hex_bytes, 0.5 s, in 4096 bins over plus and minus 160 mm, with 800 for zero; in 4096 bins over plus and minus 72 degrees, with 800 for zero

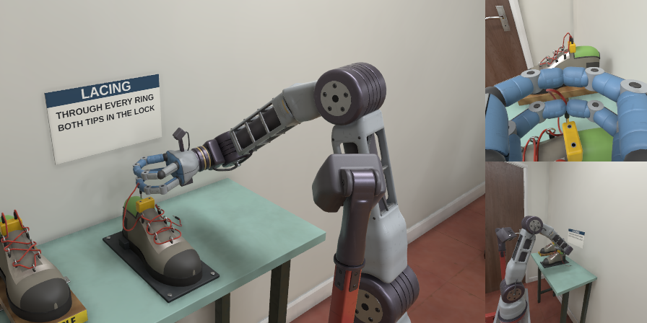R -231 496 973, -85 11 -52, -52 4 85, 0, tips 18 -8 130, 18 4 132, -18 7 130, -18 -8 130. Base. Camera 697, 1 41 91, 100 -2 0

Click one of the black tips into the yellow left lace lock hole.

7C98148247FC7D77F0FFF800800800800800800800800800800800800800800800
